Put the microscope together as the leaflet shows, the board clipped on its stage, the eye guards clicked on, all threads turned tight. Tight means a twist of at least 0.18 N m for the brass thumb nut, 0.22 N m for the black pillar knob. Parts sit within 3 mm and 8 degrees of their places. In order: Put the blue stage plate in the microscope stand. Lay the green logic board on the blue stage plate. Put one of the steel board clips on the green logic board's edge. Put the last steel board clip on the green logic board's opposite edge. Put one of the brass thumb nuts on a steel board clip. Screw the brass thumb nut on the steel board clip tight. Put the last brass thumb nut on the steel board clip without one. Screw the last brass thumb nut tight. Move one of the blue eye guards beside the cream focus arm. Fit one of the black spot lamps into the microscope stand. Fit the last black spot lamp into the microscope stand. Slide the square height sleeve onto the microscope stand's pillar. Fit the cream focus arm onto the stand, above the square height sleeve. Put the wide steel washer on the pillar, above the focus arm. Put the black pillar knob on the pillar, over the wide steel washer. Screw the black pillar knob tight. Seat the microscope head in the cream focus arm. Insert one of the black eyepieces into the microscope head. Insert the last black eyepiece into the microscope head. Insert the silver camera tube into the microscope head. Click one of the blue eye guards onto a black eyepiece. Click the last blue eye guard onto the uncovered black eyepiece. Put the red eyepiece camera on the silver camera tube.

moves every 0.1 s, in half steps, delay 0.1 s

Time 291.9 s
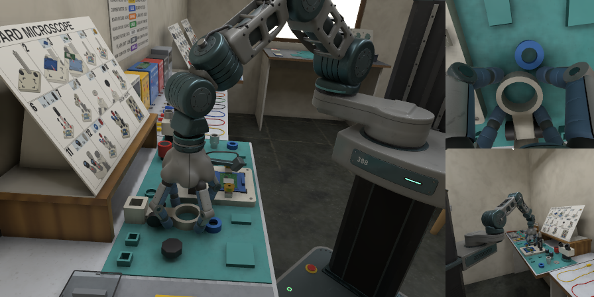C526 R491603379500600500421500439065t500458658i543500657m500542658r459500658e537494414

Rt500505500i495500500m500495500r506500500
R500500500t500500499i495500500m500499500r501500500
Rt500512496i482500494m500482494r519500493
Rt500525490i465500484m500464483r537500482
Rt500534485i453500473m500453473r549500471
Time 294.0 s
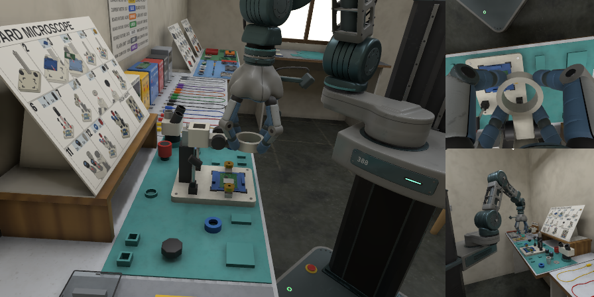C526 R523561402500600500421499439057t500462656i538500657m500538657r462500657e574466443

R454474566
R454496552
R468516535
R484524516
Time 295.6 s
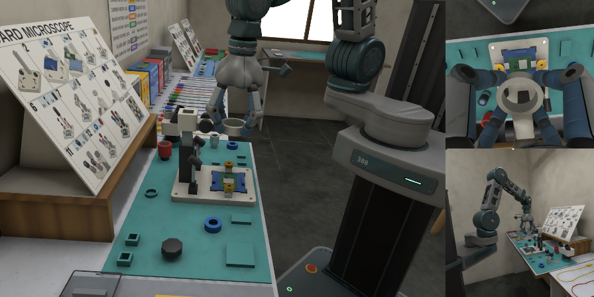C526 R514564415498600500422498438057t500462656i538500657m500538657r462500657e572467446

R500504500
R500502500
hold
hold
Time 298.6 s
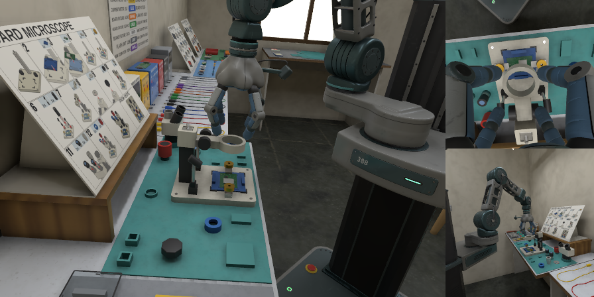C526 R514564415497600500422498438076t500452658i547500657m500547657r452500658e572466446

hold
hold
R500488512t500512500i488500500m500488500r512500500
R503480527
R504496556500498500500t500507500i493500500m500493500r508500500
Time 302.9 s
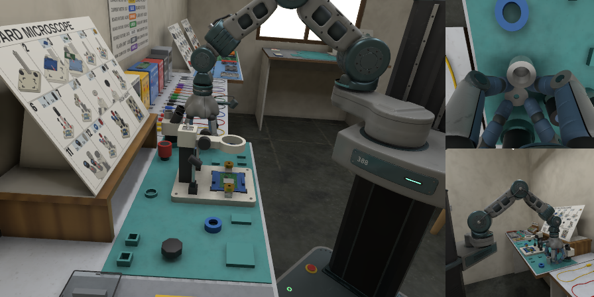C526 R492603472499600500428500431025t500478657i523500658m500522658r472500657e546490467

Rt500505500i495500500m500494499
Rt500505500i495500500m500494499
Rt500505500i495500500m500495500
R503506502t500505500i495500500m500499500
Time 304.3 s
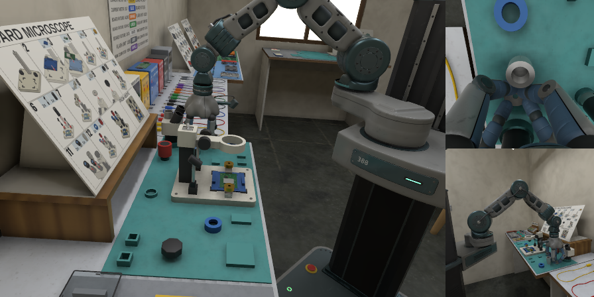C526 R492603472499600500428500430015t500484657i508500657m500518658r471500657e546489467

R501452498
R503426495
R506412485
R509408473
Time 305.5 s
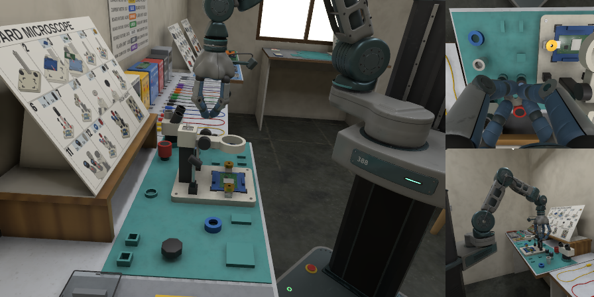C526 R500565439500600500428500431015t500484657i508500656m500518658r471500658e564470453

R473468408
R465470413
R465476421
R468484432
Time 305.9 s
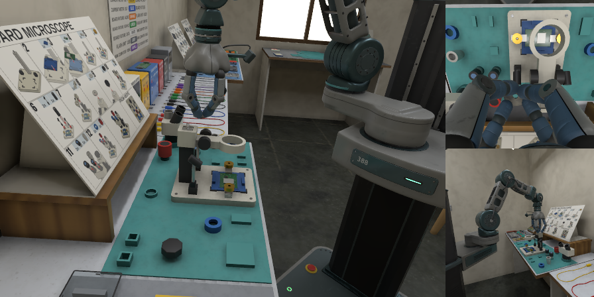C526 R493559420500600500428500431015t500484657i508500656m500518658r471500658e558471444

R476496449
R487510471e483516485
R493514489
hold
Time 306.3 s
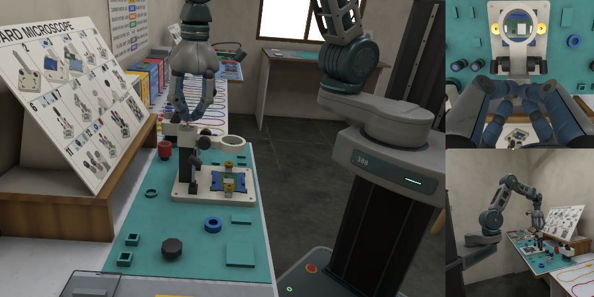C526 R490559413500600500428501431015t500484657i508500656m500518658r471500658e553474440

hold
hold
hold
R501500498
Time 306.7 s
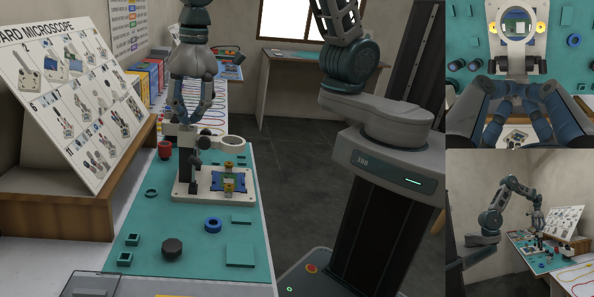C526 R490560413500600500428500431015t500484657i508500656m500518658r471500658e553474440

R500502496
R499504497
R498508499
R500508500
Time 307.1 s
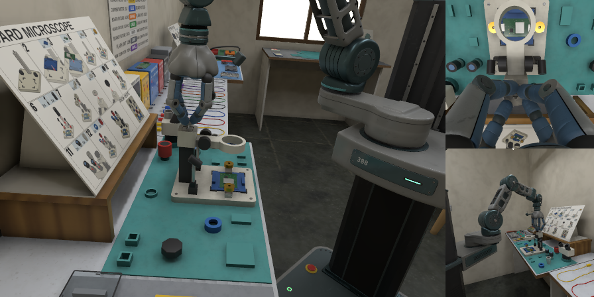C526 R490561413500600500428500431015t500484657i508500656m500518658r471500658e553474440

R500508500
hold
hold
hold
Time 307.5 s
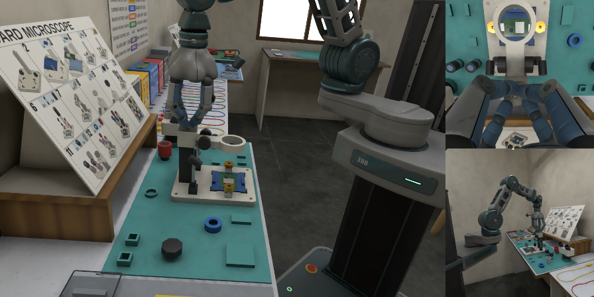C526 R490562413500600500428500431015t500484657i508500656m500518658r471500658e553474439

R500508500
R500516500
R500514500
hold
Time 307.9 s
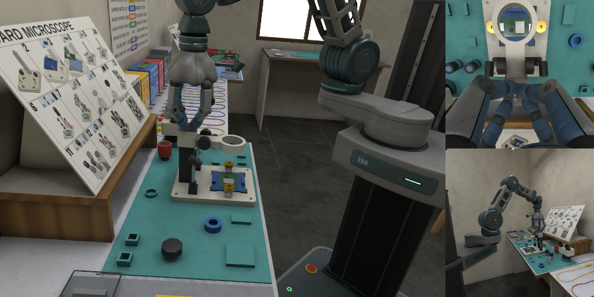C526 R489564413500600500428500431015t500484657i508500656m500518658r471500658e552475439

hold
Rt500504498i497500498m500492496r507500497
R502502501500500500500t500499499i505500500m500498498r506500498
Rt500493500i514500501m500504500r505500500
Rt500491500i517500501m500507500r504500500
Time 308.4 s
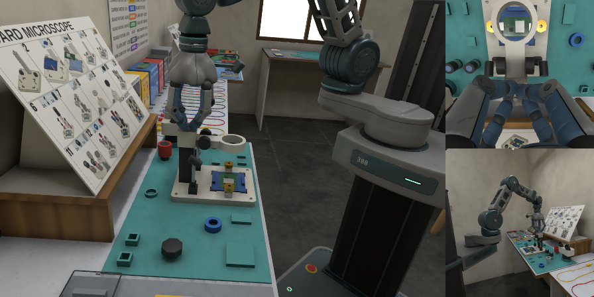C526 R490564413499600500428500431016t500483657i510500656m500519657r472500657e553475439

R501502498i513500501m500507500r503500500
Rm500504500r503500500
hold
Rr504500499
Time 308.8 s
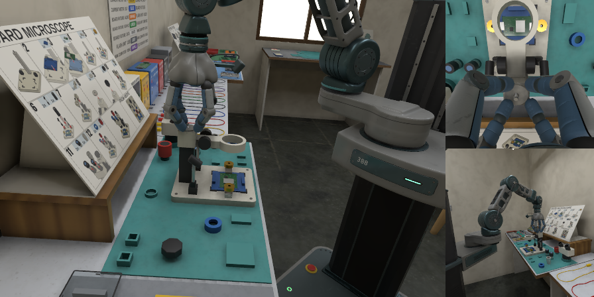C526 R489564413499600500428500431031t500475657i525500657m500525657r473500658e553475439

hold
Rr504500499
R502492497
R503474495r505500499
R501472475500492500500
R498490443500482500500r502500499
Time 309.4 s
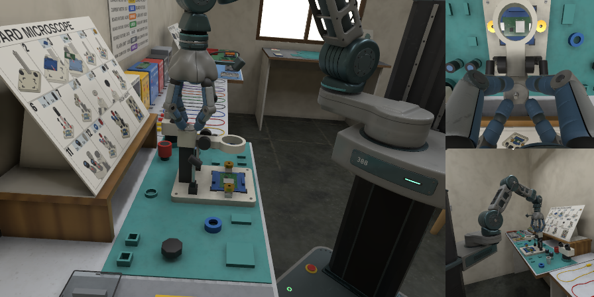C526 R490560411499600500429500429031t500475657i525500657m500525657r477500657e553474439

R495516418500472500500r499500500
R494536411500468500500r498500500
R497544415500466500500r498500500
R497546417500464500500
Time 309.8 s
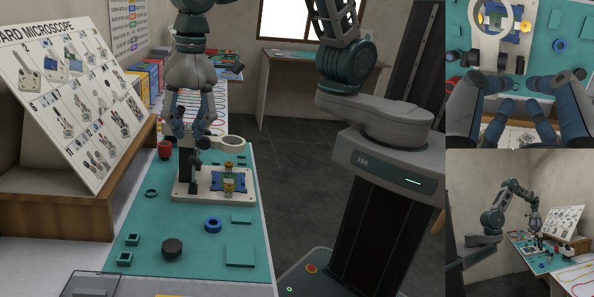C526 R489566393500600500447500415031t500475657i525500657m500525657r476500657e547477428

R496546419500464500500
R497546422500466500500
R497548422498466499500e475538451
R497548422497466501500
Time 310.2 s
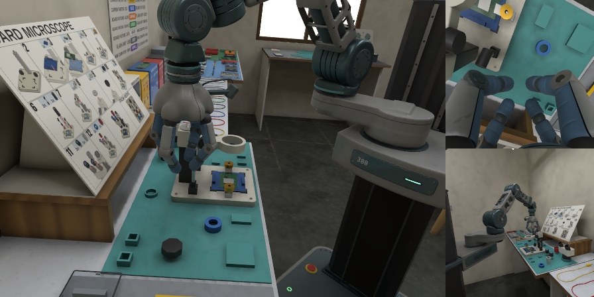C526 R488576376500600501471501404031t500475657i525500657m500525657r475500657e541484416

R497550422499466502500
R496550419499466502500
R495552425499470502500
R497548438499474502500
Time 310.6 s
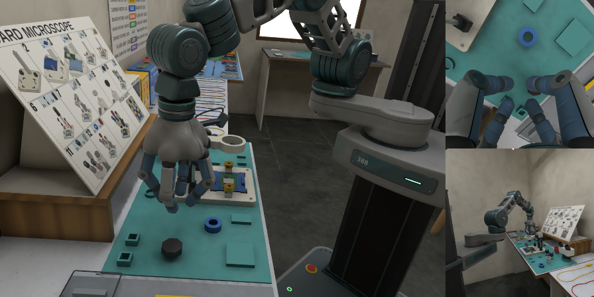C526 R487585361500600500492500400031t500475657i525500657m500525657r475500657e536493404

R498542460499482502500
R499534481
R499524497
hold
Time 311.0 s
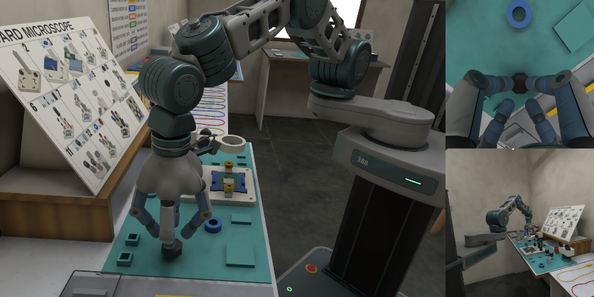C526 R487594354500600500503500400031t500475657i525500657m500525657r475500657e534497399

R502502501500500500500
hold
R500500500
R500508500500502500500t500491500i509500500m500509500r491500500
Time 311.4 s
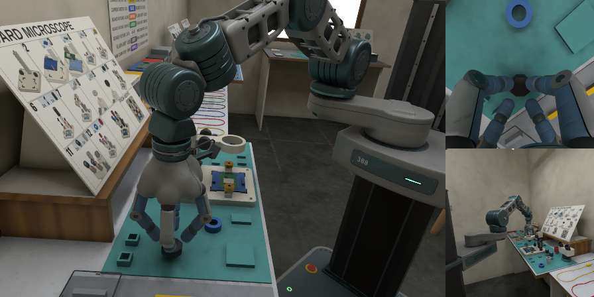C526 R487594354500600500503500400031t500475657i525500657m500525657r475500657e534498399

R502522501
R502530501500502500500
R500530500500502500500
R500522500e499520502
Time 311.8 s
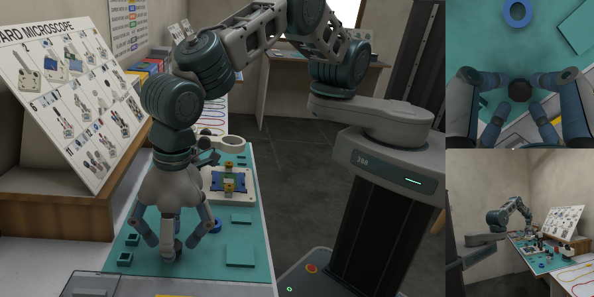C526 R487600354500600500501500400049t500466657i534500657m500534657r467500657e533500398

Re501512503
hold
hold
hold
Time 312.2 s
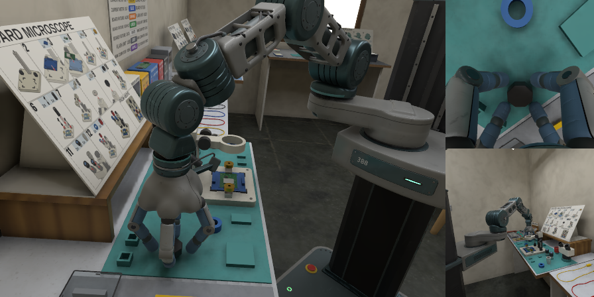C526 R487601354500600500501500400049t500466657i534500657m500534657r466500657e533501398

Rt500505500i495500500m500495500r505500500
hold
Rt500505500i495500500m500495500
Rt500505500i495500500m500495500r505500500
Rt500505500i495500500m500495500
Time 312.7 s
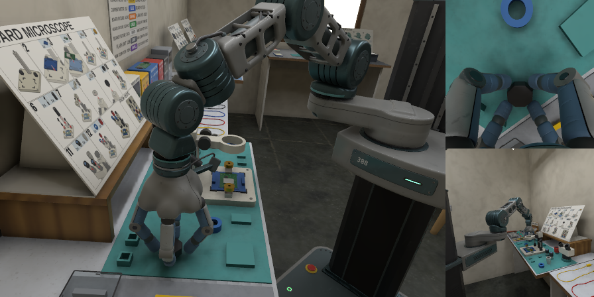C526 R487601354500600500501500400039t500471657i529500657m500529657r471500657e533501398

Rt500505500i495500500m500499500r505500500
Rt500502499i495500498m500495498r504500498
Rt500507497i489500495m500488495r511500495
R500502500t500511494i482500491m500481491r518500491
hold
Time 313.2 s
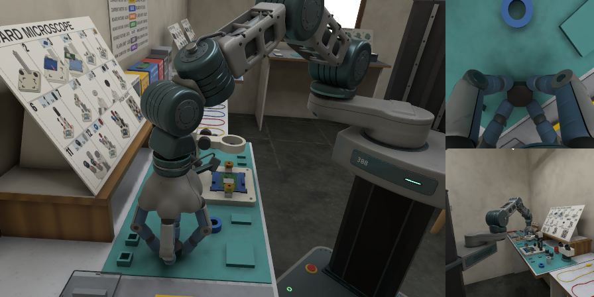C526 R487601354500600500501500400034t500474657i526500657m500527657r474500657e533501398

R500490500m500482492
R499470502500498500500
R499446509500486500500
R500426521500470500500
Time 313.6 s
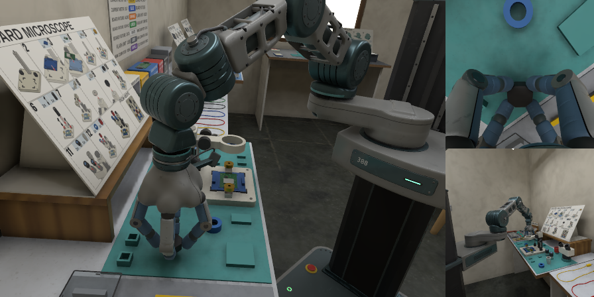C526 R487595355500600500505500400033t500474656i526500657m500527657r474500657e534498399

R501416538500456500500
R503416555501448498500
R501424570501444498500
R500436583500442500500
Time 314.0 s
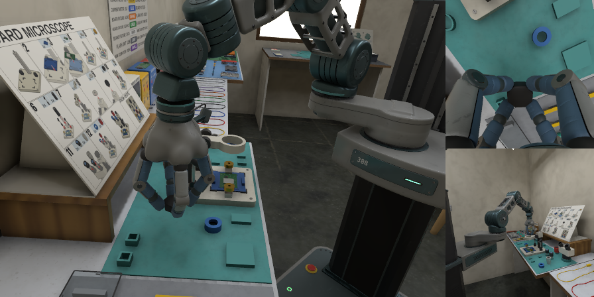C526 R487576368500600500545500411033t500474656i526500657m500527657r474500657e539488410

R500446591500440500500
R500450595501438498500
R501454593503438499500e526476562
R500454595503440499500e530482564
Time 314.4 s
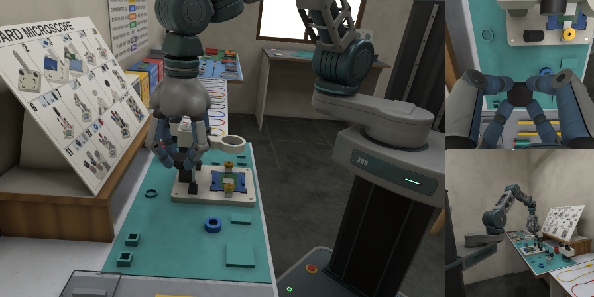C526 R487567386500600500576500435033t500474656i526500657m500527657r474500657e545481424

R500454595500442500500e526482562
R500456595500444500500e527478557
R500464588501450498500
R501470577501458498500
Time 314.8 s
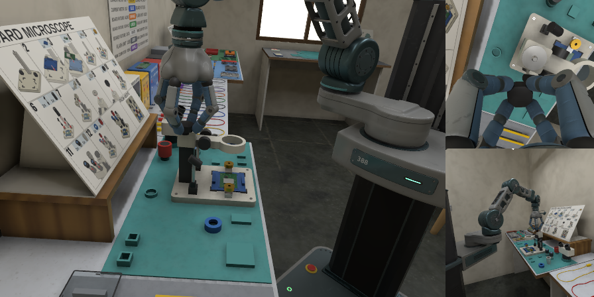C526 R487558405500600499596500471033t500474656i526500657m500527657r474500657e551476436

R501486558500472500500
R500504535502484501500
R500510516
hold
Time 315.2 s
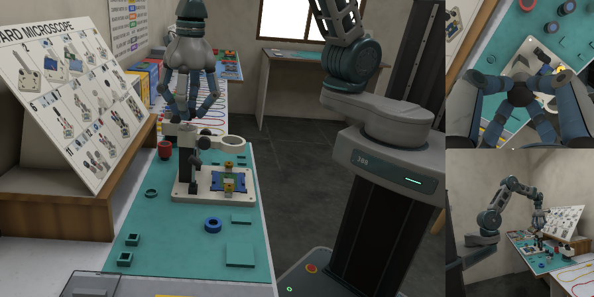C526 R487557414499600500599501485033t500474656i526500657m500527657r474500657e553475441

R499502502
R500500500500500500500
hold
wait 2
R500504500
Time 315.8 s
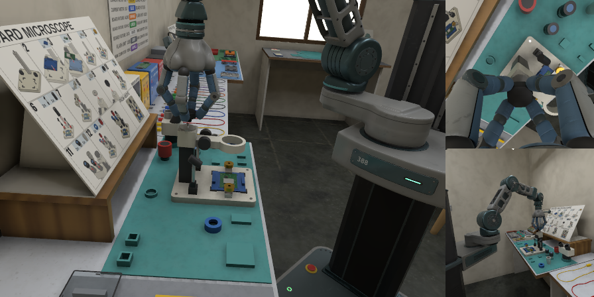C526 R487557414499600500599501485033t500474656i526500657m500527657r474500657e553475441

R499506502
R499506502498500499500
R500506500
R500506500
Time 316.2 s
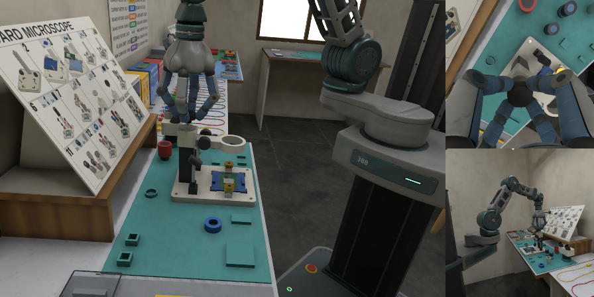C526 R487559415500600499599500485033t500474656i526500657m500527657r474500657e552476441

R500506500
R500506500
R500506500
hold
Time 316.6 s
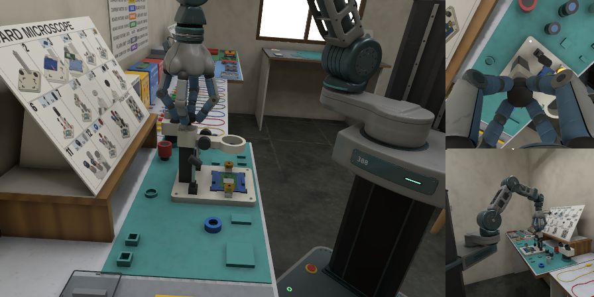C526 R487560415500600499599500485033t500474656i526500657m500527657r474500657e552476441

hold
R500500500500514500500
R500500500500536500500
R500500500500568500500
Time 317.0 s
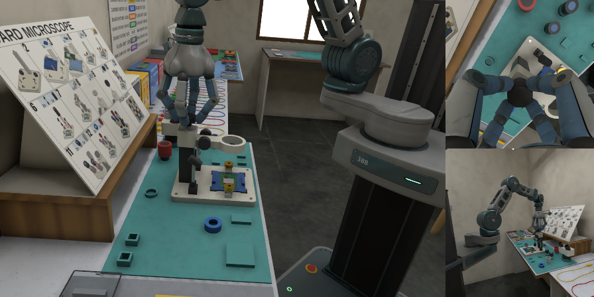C526 R487560414500600499598500478033t500474656i526500657m500527657r474500657e552476441

R500498500500596500500
R500498500500610500500
R500500500500612500500e500502500
R500500500500614500500
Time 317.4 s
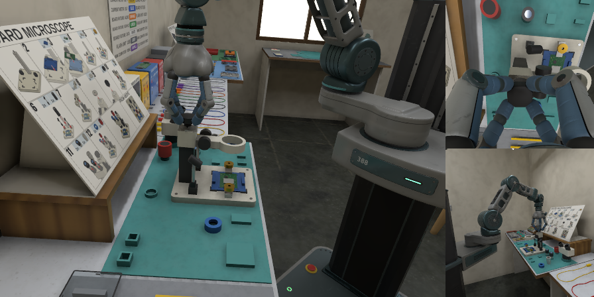C526 R487560415500600499560500420033t500474656i526500657m500527657r474500657e552475441

R500498500500614500500
R500498500501614498500
R500498500498612499500
R498498499500612500500
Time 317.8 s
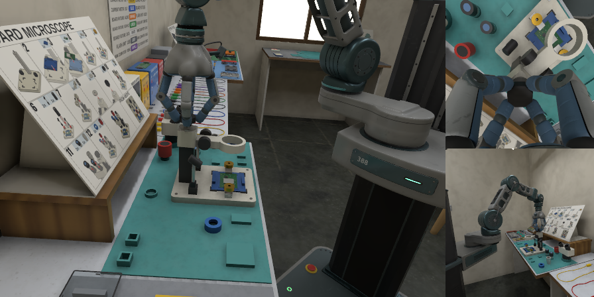C526 R487560415500600500481500402033t500474657i526500657m500527657r474500657e552474440

R498498499500612500500e498502499
R498498499500614500500
R500498500498614499500
R498498499498614499500
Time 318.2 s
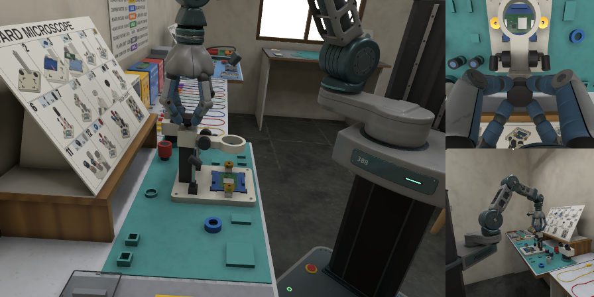C526 R487560414500600500415500448033t500474657i526500657m500526657r474500657e552474440

R498498499500612500500
R500498500500612500500e500502500
R500498500500614500500
R499498502498614499500
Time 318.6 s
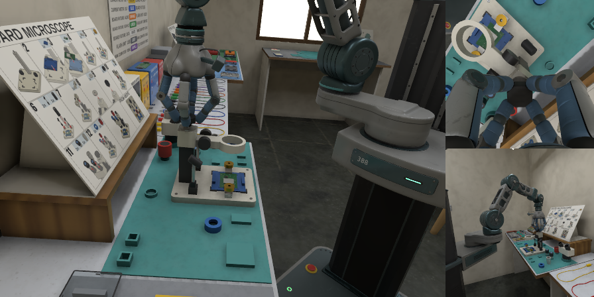C526 R487560414500600500404500528033t500474657i526500657m500526657r474500657e552473439

R497498501498612499500
R499498502500612500500
R500498500500614500500
R500498500500614500500e500500500
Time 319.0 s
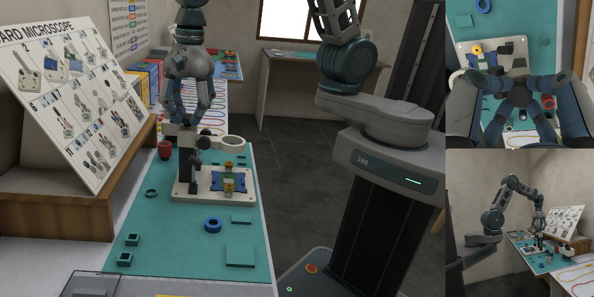C526 R487560414500600500456500590033t500474657i526500657m500526657r474500657e551472439

R499498502500612500500
R499498502500612500500
R500498500500614500500
R500498500500614500500
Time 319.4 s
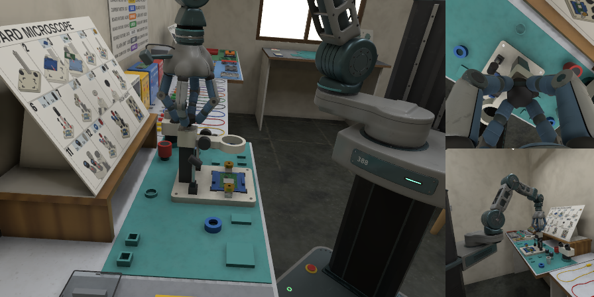C526 R487560414500600500546500589033t500474657i526500657m500526657r474500657e551471438

R500498500500606500500
R500498500500566500500e502502504
R500498500499524502500
hold
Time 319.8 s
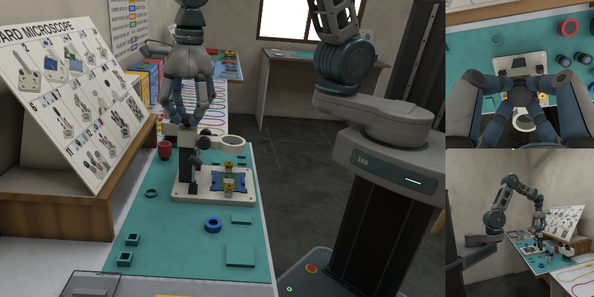C526 R487560414500600500583500555033t500474657i526500657m500526657r474500657e551471438

R500498500500500500500
Rt500509497i482501492
Rt500507497i486500494m500486494r513500494
R500498500500496500500t500502499i495500498m500495498r504500498
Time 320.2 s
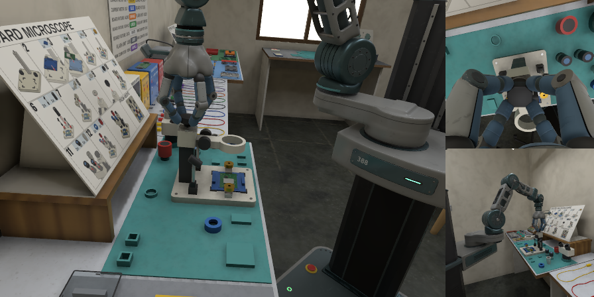C526 R487560414500600500584500555033t500474657i526500657m500526657r474500657e551471438

R500498500500490500500t500499500i501500500m500501500r499500500
R500498500500478500500t500497500i503500500m500503500r497500500
R502500501500462500500t500495500i505500500m500505500r495500500
R502500501500434500500t500494500i506500500m500506500r494500500
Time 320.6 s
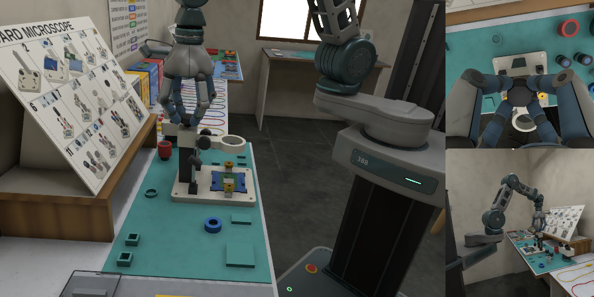C526 R487560415500600500574500568040t500471657i529500657m500530657r470500657e551471438

R500500500500408500500r496500500
R500500500500394500500m500502500
R500500500500390500500
R500500500500392500500
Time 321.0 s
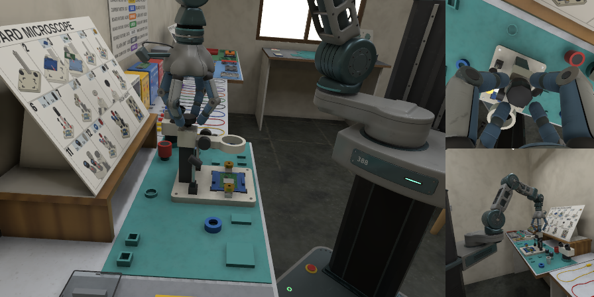C526 R487560415500600500519500598049t500466657i534500657m500534657r467500657e551472438

R500500500500392500500e501508505
R500500500500392500500
R502500501499392502500
R500500500500392500500
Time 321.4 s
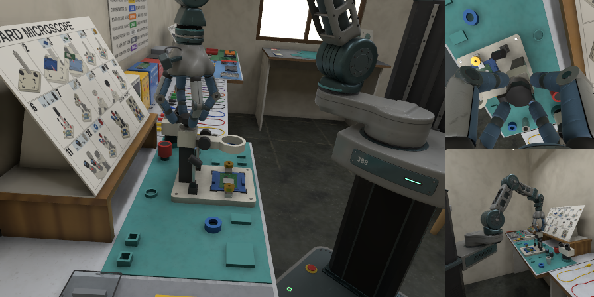C526 R487560415500600500443500582049t500466657i534500657m500534657r466500657e552473439

R500500500500390500500
R500500500500390500500
R500500500500392500500e501508505
R501500498500392500500
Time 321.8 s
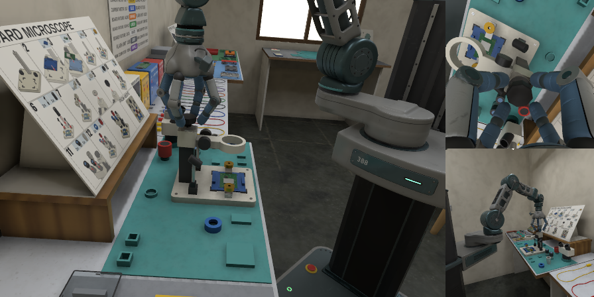C526 R487560415500600499401500516049t500466657i534500657m500534657r466500657e552473440

R500500500500392500500
R500500500500392500500
R500500500502392501500
R500500500501392503500
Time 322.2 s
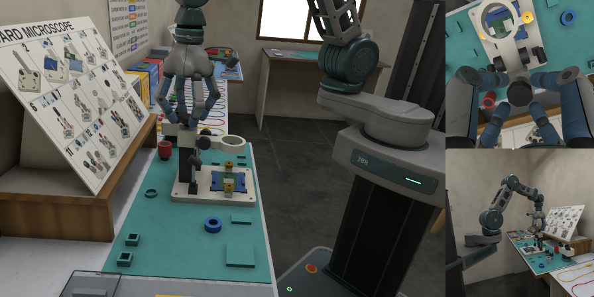C526 R487560415500600499420500440049t500466657i534500657m500534657r466500657e552474440

R501500498500392500500e502508504
R500500500500392500500
R500500500500392500500
R501500498500392500500
